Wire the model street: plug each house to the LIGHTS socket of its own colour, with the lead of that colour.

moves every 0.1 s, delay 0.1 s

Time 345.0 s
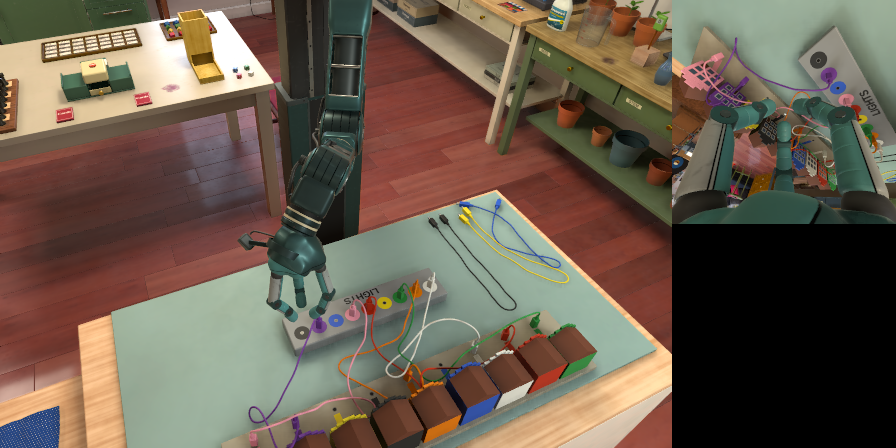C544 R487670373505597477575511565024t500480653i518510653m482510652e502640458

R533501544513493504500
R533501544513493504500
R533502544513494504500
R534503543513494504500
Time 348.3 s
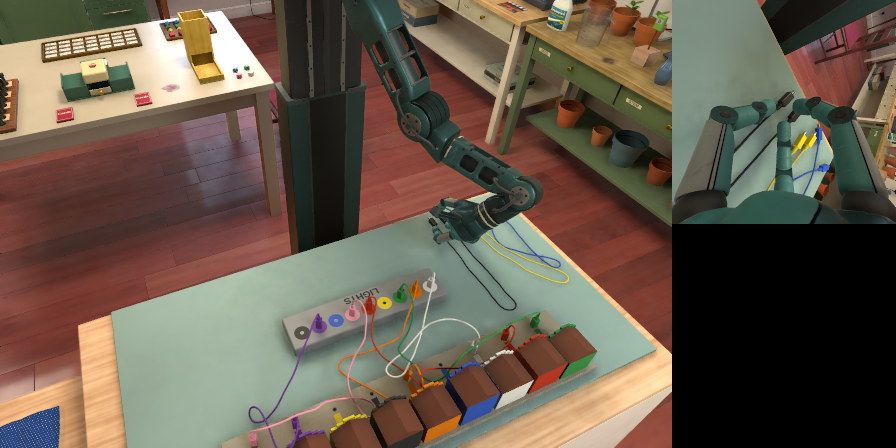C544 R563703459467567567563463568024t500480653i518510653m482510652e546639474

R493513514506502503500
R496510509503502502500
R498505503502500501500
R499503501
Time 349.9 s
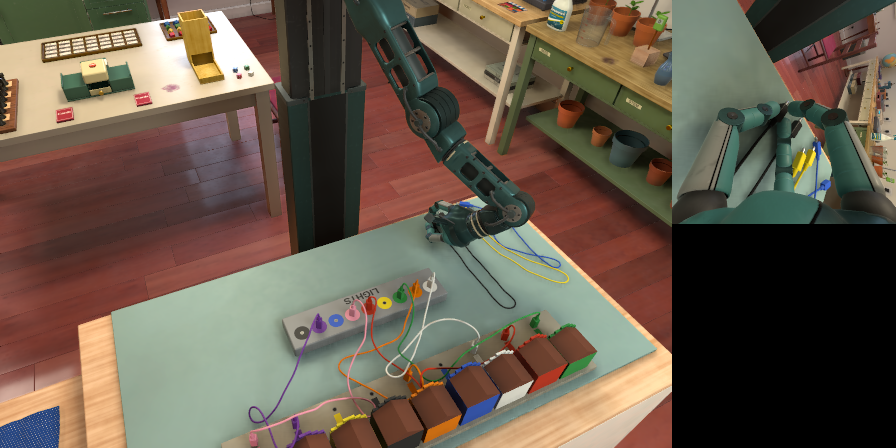C544 R560708464465556575566458563012t500486653i512507653m487507654e549635471

Ri494497499
Ri494497499
Ri495497499
Ri495497500
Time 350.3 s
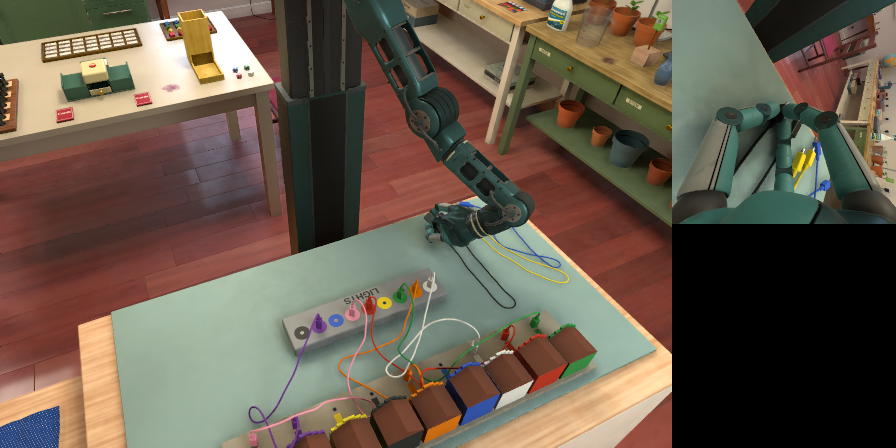C544 R560708465465556575566458563009t500485652i506504653m486508652e549635471

Rt500501500i499499500
Rt500504498i495497496m506497497
Rt500506497i493496494m508495496
R500500500t500507497i492495494m509495496
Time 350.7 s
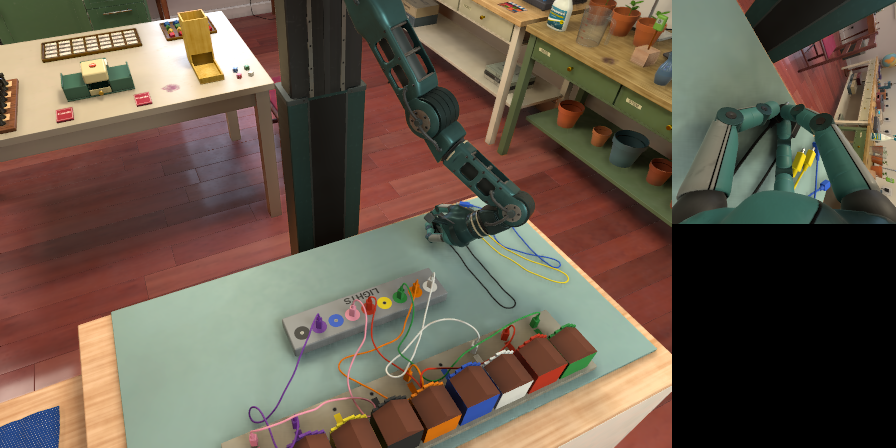C544 R560708465465556575566458563006t500485652i503502653m486508652e549635471

R501496498501498500500i491495495m509495496
R503491496501496500500i493496496m507496497
R506482490501492499500
R508474483500490498500
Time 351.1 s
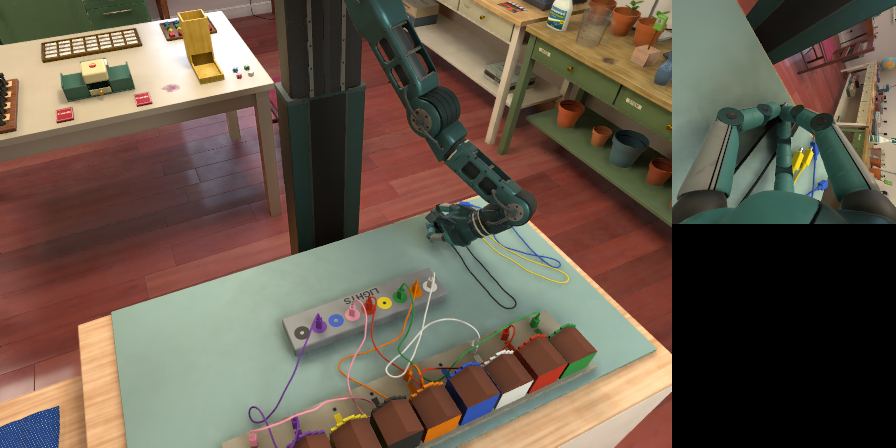C544 R560706464463556574564458564004t500486652i502501652m488507652e550635471

R508470470497490495500
R506469459495492492500
R503470453493495491500
R501470452492498491500
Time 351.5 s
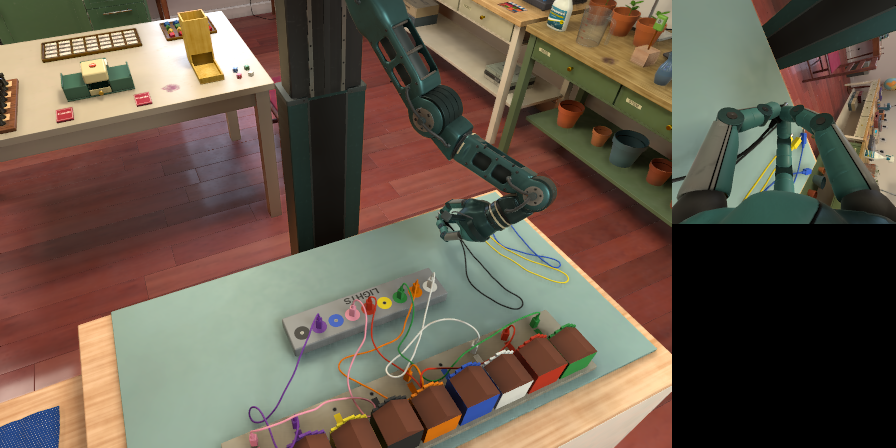C544 R563694452457561567552456573004t500486652i502501652m487507652e550634470

R499471452490502491500m508495496
R498470452489505490500
R495471453488507491500
R491472453487508492500
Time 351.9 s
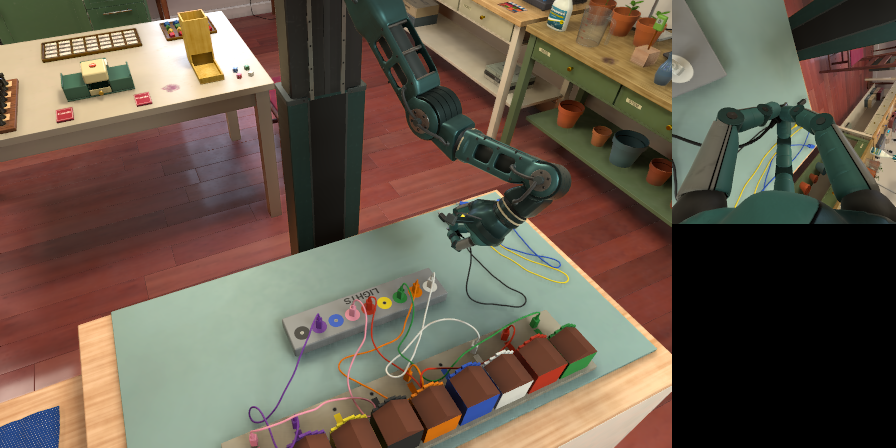C544 R564682431468575558548460578004t500486652i502501652m488507652e548630462

R486476454485508492500
R481480454484509492500
R475487456484509493500
R470491458484508494500
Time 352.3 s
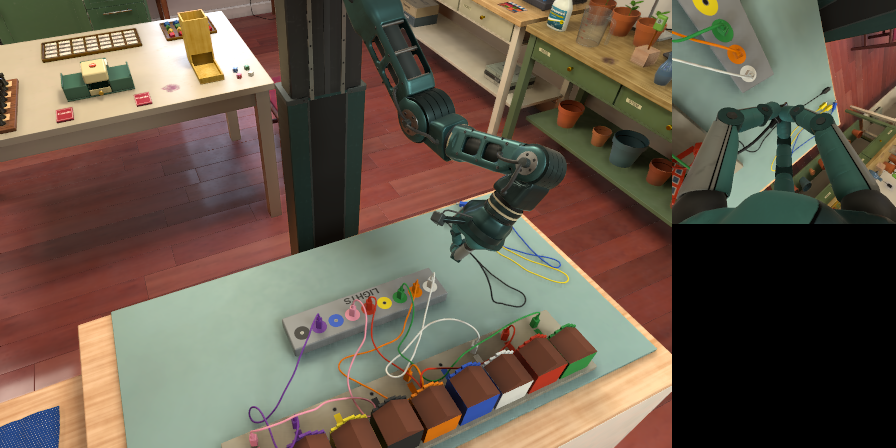C544 R559672411485589543553470580004t500486652i502501652m488507652e542627455

R465495460484508494500
R462497461483508494500
R459498463483507495500
R458499465482505496500
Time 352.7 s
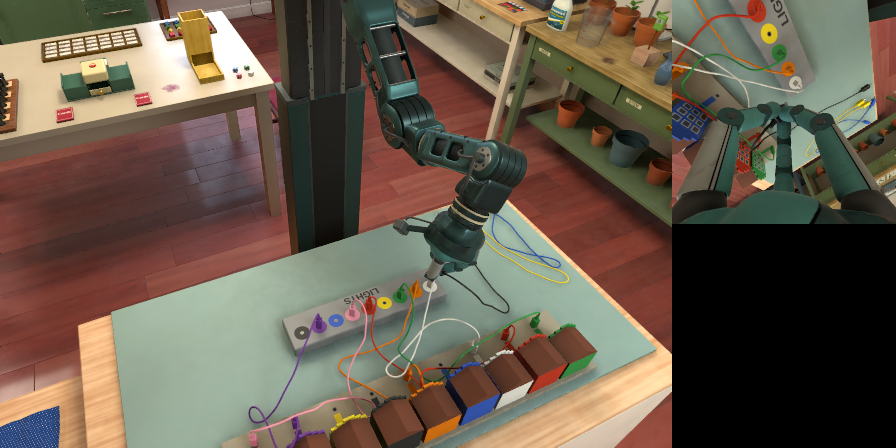C544 R546670393498597522560483578004t500486652i502501652m488507652e532629452

R457499466482504496500
R457500466482504495500i493496495
R460501462482503495500i494496496m507496496
R464503459482502496500m508495496
